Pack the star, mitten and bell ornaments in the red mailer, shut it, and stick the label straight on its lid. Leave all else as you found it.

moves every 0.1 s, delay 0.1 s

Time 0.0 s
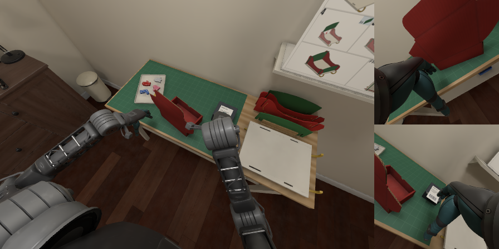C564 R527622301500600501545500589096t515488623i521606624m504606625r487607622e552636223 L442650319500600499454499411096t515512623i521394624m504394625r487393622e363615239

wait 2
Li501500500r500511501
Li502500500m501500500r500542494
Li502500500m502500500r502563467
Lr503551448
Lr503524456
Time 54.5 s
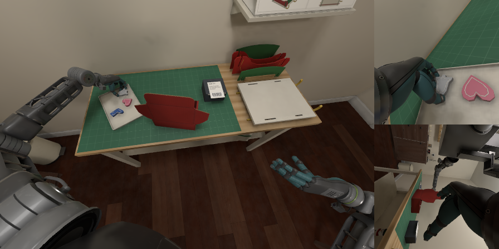C564 R585616266462538584409470473096t515488623i521606624m504606625r487607622e587636164 L399648376500600500461500408038t515486625i524419625m506446625r490458559e360592269

L507453497500504500500
L521458491500511500500
L536470484500519500500
L546484479500524500500
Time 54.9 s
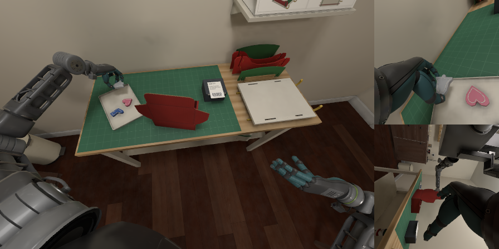C564 R585616266462538584409470473096t515488623i521606624m504606625r487607622e587636164 L403630374500600501454500411038t515486625i524419625m506446625r490458559e360590269

L550495477500527500500e501486509
L551500476499528500500t500491499i499506500m500501500
L552500477499528500500t500490499m500502500r500499499
L549499478500526500500i499507500r500499498
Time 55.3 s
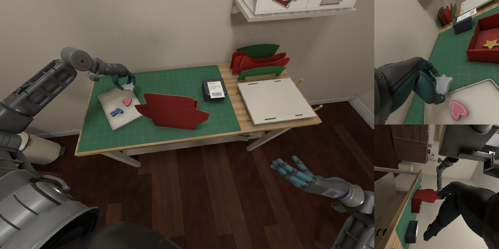C564 R585616266462538584409470473096t515488623i521606624m504606625r487607622e587636164 L423626365499600500424500435038t515486625i524419625m506446625r490458559e360584273

L544499480500524500500e511432519
L543500480500524500500
L549502478500526500500r500500499
L552500477500527499500
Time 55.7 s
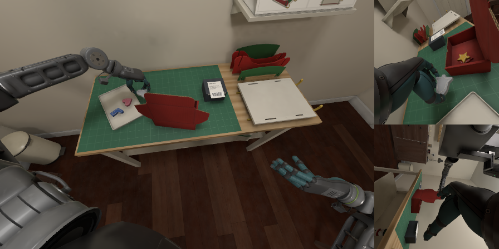C564 R585616266462538584409470473096t515488623i521606624m504606625r487607622e587636164 L443626355499600500406499467037t515485625i524419626m506446625r490457557e366559281

L553501476500528499500
L551501477500527500500
L548500478500526500500
L541500481500522500500t500492499m500501499
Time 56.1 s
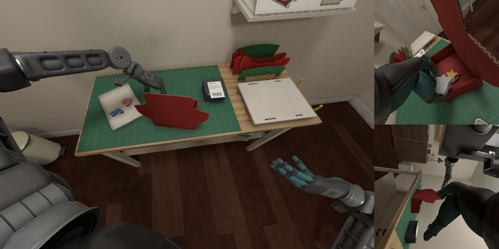C564 R585616266462538584409470473096t515488623i521606624m504606625r487607622e587636164 L465626345499600501400499507037t515485625i524419626m506446625r490457556e379549293

L531500485499517500500t500493499i499506499r500500501
L518500491499510500500
Lr500500502
L500500500
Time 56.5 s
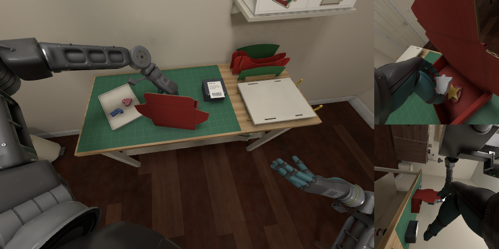C564 R585616266462538584409470473096t515488623i521606624m504606625r487607622e587636164 L479626339499600500405499533038t515485624i524419625m506446625r490457557e390547300

L499500500500500499500
hold
hold
L500515500
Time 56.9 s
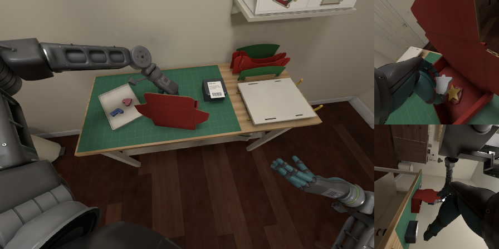C564 R585616266462538584409470473096t515488623i521606624m504606625r487607622e587636164 L479626339500600500406500533038t515485624i524419625m506446625r490457558e390547300

L500529500
L500534500
L500531500
L500525501501500501500e506506505
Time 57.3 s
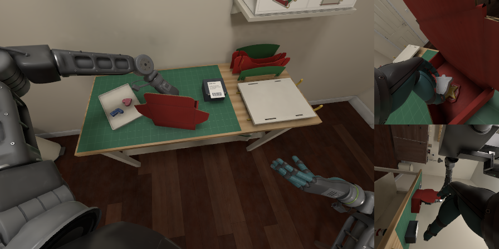C564 R585616266462538584409470473096t515488623i521606624m504606625r487607622e587636164 L479636338500600500406500533038t515485624i524419625m506446625r490457558e391551302

L500518501e506503504
L500509500500500500500e503501502
hold
hold
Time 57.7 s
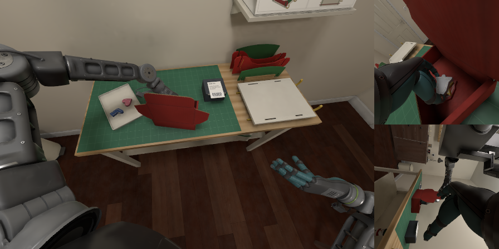C564 R585616266462538584409470473096t515488623i521606624m504606625r487607622e587636164 L479644339500600500406500533038t515485624i524419625m506446625r490457558e394553304

hold
L500500500t500496500i499503500
Lt500501500i500501500m500501500
Lt500502500i500498500m500498500
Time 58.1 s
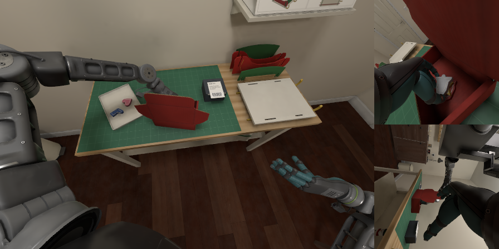C564 R585616266462538584409470473096t515488623i521606624m504606625r487607622e587636164 L479644339500600500406500533038t515486624i524419625m506446625r490457558e394553304

Lt500504500i500496500m500495500
Lt500504500i500494500m500488500r500501502
Lt500502500m500476500r500501504
Lt500497500i500501500m500482500r500502506
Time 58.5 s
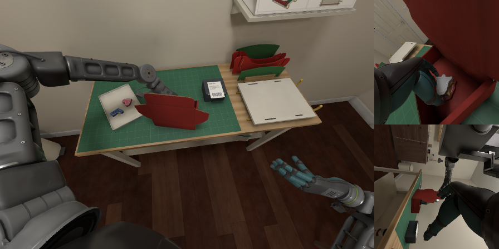C564 R585616266462538584409470473096t515488623i521606624m504606625r487607622e587636164 L479644339500600500406500533049t515490624i524414625m506438625r490458559e394553304

Lt500495500i500506500m500488500
L500493500i500508500r500501504
L500481500
L497468501500499500500t500496500i499500500m500501500
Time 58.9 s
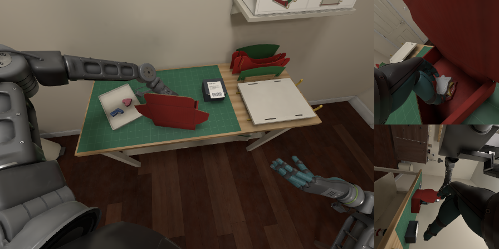C564 R585616266462538584409470473096t515488623i521606624m504606625r487607622e587636164 L479642339500600500406500533050t515486624i524420625m506422625r490460565e393553304

L492458502500498500500t500499500i500501500m500499500
L480461504500496500500
L463472507500492500500m500499500
L451482510500490500500
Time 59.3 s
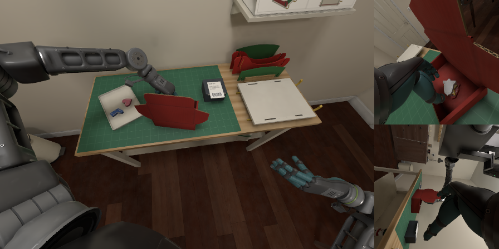C564 R585616266462538584409470472096t515488623i521606624m504606625r487607622e587636164 L473627340500600501404500529048t515484624i524421625m506421625r490460566e387548299

L447486510499489500500
L449487510499489500500
L452487510500490500500
L458489509500491501500
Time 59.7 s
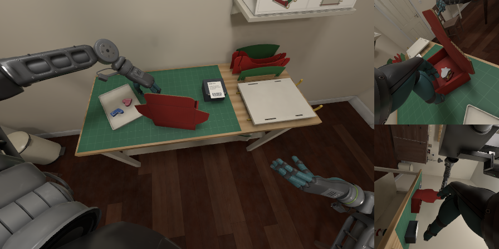C564 R585616266462538584409470473096t515488623i521606624m504606625r487607622e587636164 L451620344500600500401500513048t515485624i524421625m506421625r490460566e371555287

L466492507499493501500
L479494505499495500500
L491497502500498500500
hold
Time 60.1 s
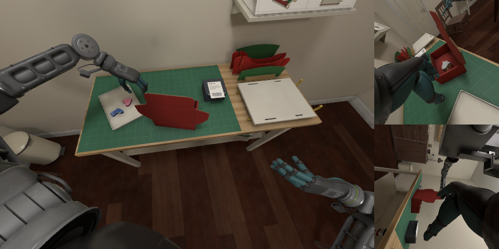C564 R585616266462538584409470473096t515488623i521606624m504606625r487607622e587636164 L439617347500600500400501504048t515485624i524421625m506421625r490460566e363566279

hold
hold
R500498500 L500499501
R500494500e501494500 L500495501e501492501
R500488500e500487500 L500488500e500486500
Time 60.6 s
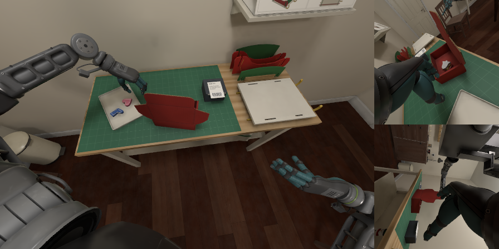C564 R585616266462538584409470473096t515488623i521606624m504606625r487607622e587636164 L439617347500600500400500504048t515485624i524421625m506421625r490460566e363566279

R500482500e500481500 L500481500e500480500
R500477500e501479501 L500477500e500479500
R500474500e502478501 L500474500e500479500
R500476500e501479501 L500476500e500479500
